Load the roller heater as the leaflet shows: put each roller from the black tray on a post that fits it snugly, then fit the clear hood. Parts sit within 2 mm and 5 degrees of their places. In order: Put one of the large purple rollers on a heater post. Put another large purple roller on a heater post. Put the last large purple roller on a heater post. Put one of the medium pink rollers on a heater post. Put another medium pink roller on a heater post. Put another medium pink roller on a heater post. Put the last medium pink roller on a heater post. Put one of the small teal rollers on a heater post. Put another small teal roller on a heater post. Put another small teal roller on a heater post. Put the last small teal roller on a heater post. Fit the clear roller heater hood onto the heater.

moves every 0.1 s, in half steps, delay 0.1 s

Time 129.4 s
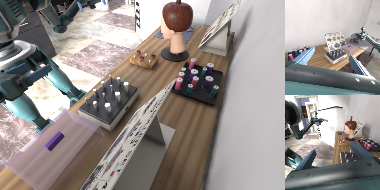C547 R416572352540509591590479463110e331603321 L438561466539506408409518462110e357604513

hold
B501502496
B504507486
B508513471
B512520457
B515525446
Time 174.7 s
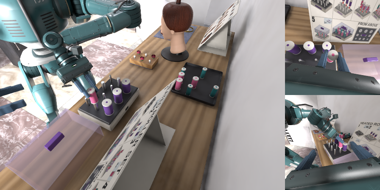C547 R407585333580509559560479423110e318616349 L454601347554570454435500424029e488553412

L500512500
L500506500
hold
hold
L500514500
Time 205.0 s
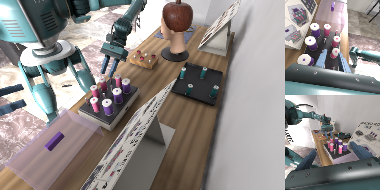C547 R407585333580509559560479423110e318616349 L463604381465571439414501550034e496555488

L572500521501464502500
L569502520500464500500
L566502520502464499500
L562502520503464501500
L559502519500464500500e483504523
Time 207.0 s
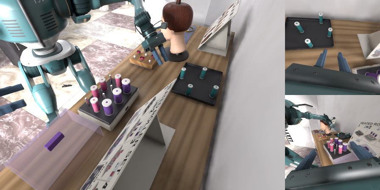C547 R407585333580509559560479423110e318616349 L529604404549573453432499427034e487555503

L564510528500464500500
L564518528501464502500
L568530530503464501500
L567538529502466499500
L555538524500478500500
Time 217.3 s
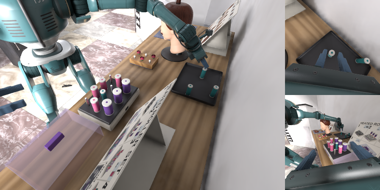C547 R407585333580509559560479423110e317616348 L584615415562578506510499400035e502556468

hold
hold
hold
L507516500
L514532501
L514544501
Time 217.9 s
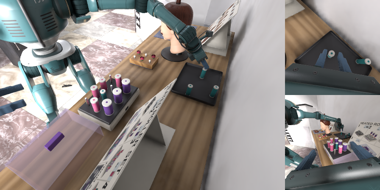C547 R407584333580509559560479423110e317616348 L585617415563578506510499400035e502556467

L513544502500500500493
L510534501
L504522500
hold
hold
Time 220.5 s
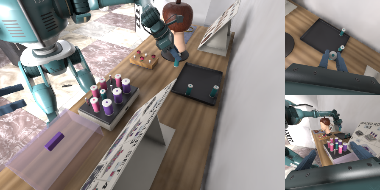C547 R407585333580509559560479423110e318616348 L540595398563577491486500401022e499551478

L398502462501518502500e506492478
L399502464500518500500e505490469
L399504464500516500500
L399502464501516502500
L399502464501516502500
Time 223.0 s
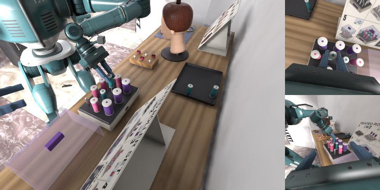C547 R407585333580509559560479423110e317616348 L467604372556577470452500412022e498550431

hold
L500502500
L500514500
L501530502
L501540502
L498542501
L500534500e501512497
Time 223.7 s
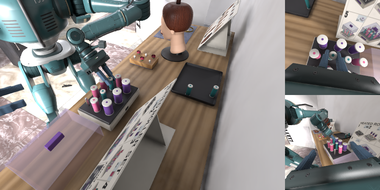C547 R407585333580509559560479423110e317616348 L467610372556577470452500412022e498554431

L500522500498500501512e499504498
hold
hold
L500500500
hold
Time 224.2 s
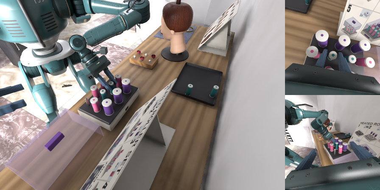C547 R407585333580509559560479423110e318616348 L467615372555577469452499412034e498555430

hold
L495472503
L497444506
L531442510500504500500
L573460511503508501500
L596480510503514501500
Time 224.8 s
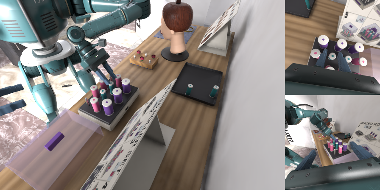C547 R406585333580509559560479423110e317616348 L469606373555577469451499413034e499551435

L602494509501520502500
L604502509501524502500e503500618
L603502510501526502500
L601502511501528502500
L601504511503528501500
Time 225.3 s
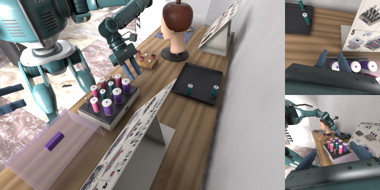C547 R407584333580509559560479423110e317616349 L497603376547579460436500423034e502550466

L603504510503530501500
L602504509501530502500
L601502511501530502500
L604502512502530499500
L603506510502528499500
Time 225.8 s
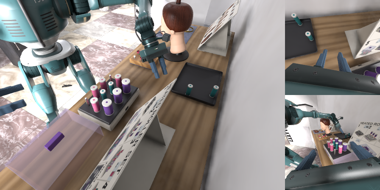C547 R407585333580509559560479423110e317616349 L525605379533581451418500443034e499552480

L599516512503526501500
L595530513503522501500
Re500502500 L589540511500518500500e510504462
L567540508500512500500
L545530506
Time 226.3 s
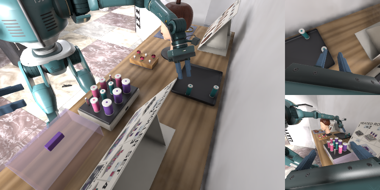C547 R407585333580509559560479423110e317616349 L551611382521582446407499463034e500553475

L521520504
hold
hold
hold
L500500500
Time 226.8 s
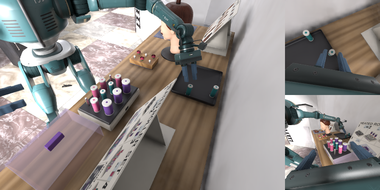C547 R407584333580509559560479423110e318616348 L557615383520581446406500465034e501555471

hold
L501508495
L505524488
L505538485
L506544487
L503540489500500500493
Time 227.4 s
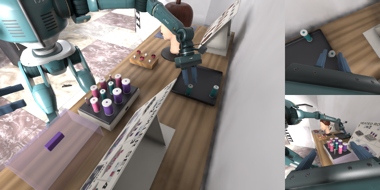C547 R407585333580509559560479423110e318616348 L558619381520582446406500465034e502556468

L501528495
L501514497
hold
L500502500
L500500500499500498488
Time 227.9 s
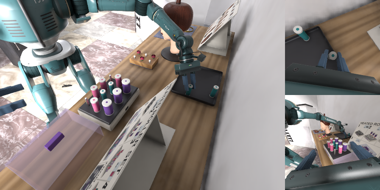C547 R407585333580509559560479423110e318616348 L559626379520582446406499465027e502559465

hold
hold
hold
L500496500501500502492
L500478500
L498456501
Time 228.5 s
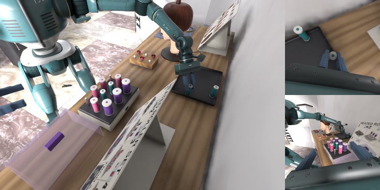C547 R407585333580509559560479423110e318616348 L559626379520581446406500465022e502559465

L494426501
L487406501500502500500
L469400502500510500500
L446412503500518500500
L422432505500526500500
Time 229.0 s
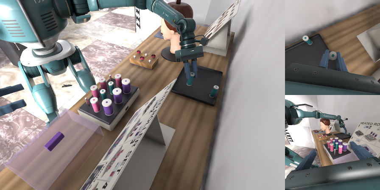C547 R407585333580509559560479423110e318616348 L555606380519581445405500468022e501553471

L403456507500530500500
L390478510500534500500
L387494512501536502500
L386498510501536502500
L388502509501538502500
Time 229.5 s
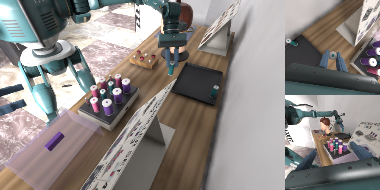C547 R407585333580509559560479423110e318616348 L529595382504581442400501495022e498552483

L389502511501538502500
L387502512499538503500
L385502513499538503500
L387502512501538502500
L385500513500536500500
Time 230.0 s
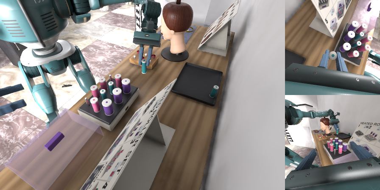C547 R407585333580509559560479423110e318616348 L499595385484582444404501529022e495553490

L388502513500532500500
L388504513501530502500
L391506511501526502500
L414508510498516501500
L442508508498508501500
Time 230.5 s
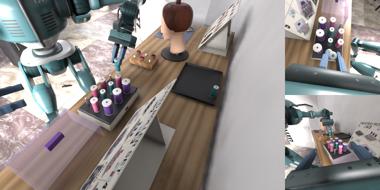C547 R407585333580509559560479423110e318616348 L469596389469582452417501555022e495553490

L471506505
L491502500
hold
hold
L499512498
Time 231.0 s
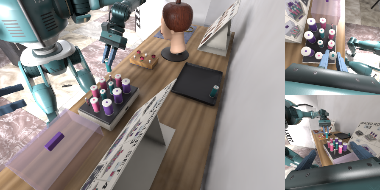C547 R407585333580509559560479423110e318616348 L461597390467582453419501558022e495553490

L499524498
L499526498
L500522500
L500518500
L500514500
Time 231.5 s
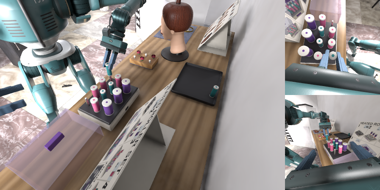C547 R407585333580509559560479423110e318616348 L461602390467582453419501558022e495554489

L500510500
hold
hold
hold
L500514500
L500530500
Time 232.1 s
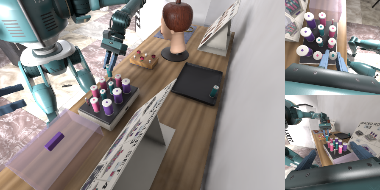C547 R407585333580509559560479423110e318616348 L461604390467582453419501558022e495554489

L500540500
L500540500
L500532500
L500522500500500500512
L500510500
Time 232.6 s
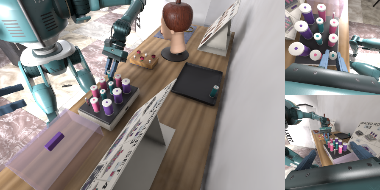C547 R407585333580509559560479423110e318616348 L461613389467582453419501558022e496556488

hold
L501500502
hold
hold
hold
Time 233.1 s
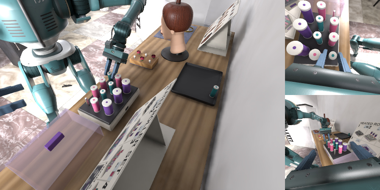C547 R407585333580509559560479423110e318616348 L461615390467582453419501558034e496556488

L502472503
L513444506
L547442501500494500500
L583460492500488500500
L600480486497478499500
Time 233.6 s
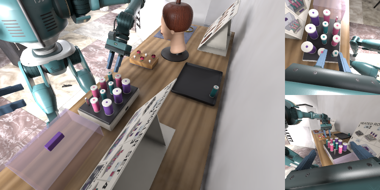C547 R407584333580509559560479423110e318616348 L468605390469582452417501556034e494555491

L605492486495468499500
L600500486495462499500
L593502489495462499500
L587502487495462499500
L584502489495462499500
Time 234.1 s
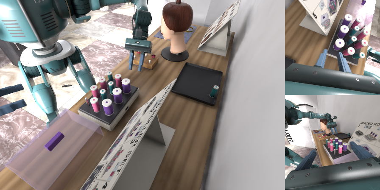C547 R407585333580509559560479423110e318616348 L495603387486579441404503528034e493554494

L579502489494462497500
L578500492494462497500
L576500491495464499500
L576500491495462499500
L574500492496462498500
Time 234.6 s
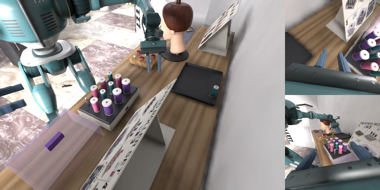C547 R407585333580509559560479423110e318616348 L516603384508576435400505493034e494555493

L575500494495462499500
L575502494495462499500
L576502496495462499500
Re500500500 L573500495494462497500e511496475
L576500496495462496500
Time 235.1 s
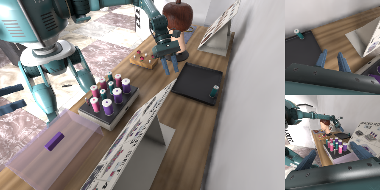C547 R407585333580509559560479423110e318616348 L536604382532573439409504458034e496555488

L578498495496462498500
L579502497495462499500
L580500496495462499500
L583500496495462499500
L588506496495462499500
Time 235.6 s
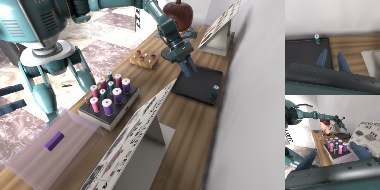C547 R407585333580509559560479423110e318616348 L558604381552569451430502429034e499555478

L592514496495462499500
L595528497496464498500
L592540496496466498500e507516415
L574544497496478498500
L547536498
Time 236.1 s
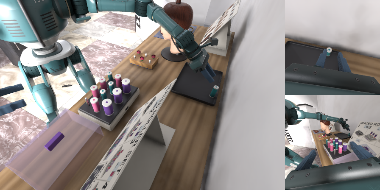C547 R407584333580509559560479423110e317616349 L582610379566567467456499410034e502559460

L523522501
hold
hold
hold
L508516498
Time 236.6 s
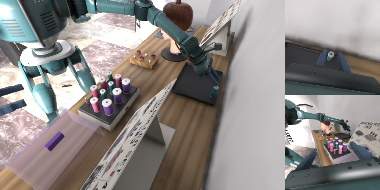C547 R407585333580509559560479423110e317616349 L587614379567566468457499410034e502561453

L515534494
L516544491
L512544493500500500493
L507534496
L503522498
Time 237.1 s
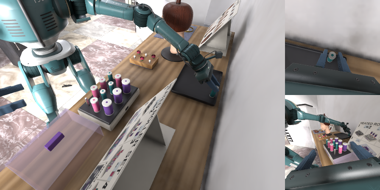C547 R407585333580509559560479423110e317616349 L590624378567567468457499410028e501566446

L502510499
L500502500
hold
L501500502502500499488
hold
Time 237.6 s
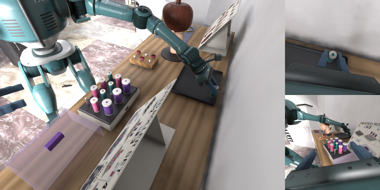C547 R407585333580509559560479423110e317616349 L590626378567567468457499410026e500568445

L500500500500500500500
hold
L500496500500500500492
L500478500
L497452499
L492422498
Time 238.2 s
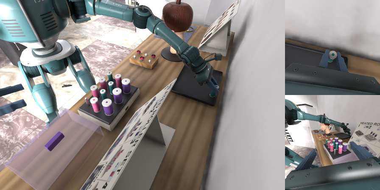C547 R407585333580509559560479423110e317616349 L590624378567567468457500410022e500567445

L486402496
L467400494
L444412491500502500500
L421436487500506500500e504468551
L403460484499508503500e497476548
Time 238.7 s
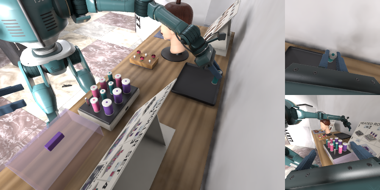C547 R407585333580509559560479423110e317616349 L583600377567566468457500410022e502556456

L394484480501508502500e497486539
L390496480501508502500
L387502479500510500500
L390502480500512500500
L389504478501512502500
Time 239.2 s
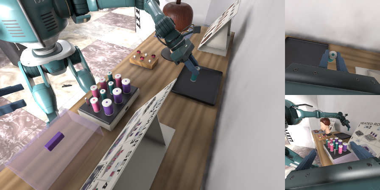C547 R407584333580509559560479423110e318616348 L554594372565566462450500413022e502553466

L386504478499512503500
L386504478501512502500
L387504479501512502500e499496482
L387502479501512502500e503496477
L387502479500512500500e503496468
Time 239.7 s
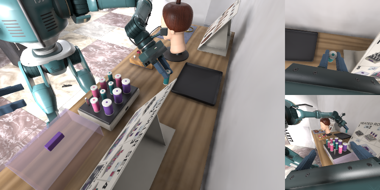C547 R407585333580509559560479423110e318616348 L524594366560566456441500419022e502553465

L389502478500512500500
L389502478500512500500
L387500479501512502500
L390500480501512502500e496498433
L390500480500512500500e490496423
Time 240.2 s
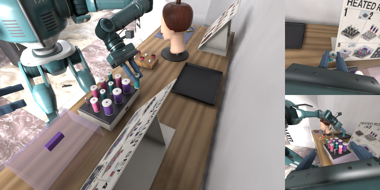C547 R407585333580509559560479423110e318616348 L494594361555566449432500427022e502553453

L390502480500510500500e488500415
L391502482500510500500e478500409
L390500480500510500500e470500402
L392504481500508500500e461502400
L394506480501506502500e451504399
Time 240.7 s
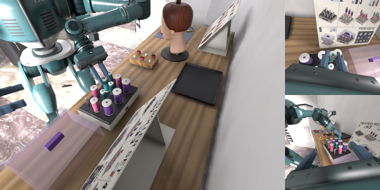C547 R407585333580509559560479423110e318616349 L463595356550566444425500434022e497553430

L413506485500504500500e455496417
L441508490e462482441
L469506495e480482470
hold
hold
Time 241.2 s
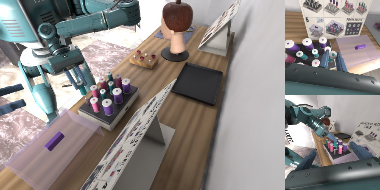C547 R407584333580509559560479423110e317615349 L443596352548566442423500436022e487551410

hold
L500512500e499490498
L500524500e494484494
L499524498
L500520500
